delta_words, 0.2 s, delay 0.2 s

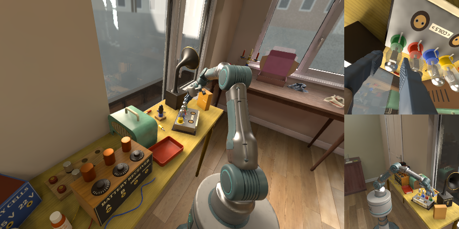R 151 556 997, -44 89 7, -16 0 -99, 43. Base. Camera 1645, 5 56 83, 100 -9 0

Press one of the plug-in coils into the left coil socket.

R left 34 up 79 near 34 B500500500
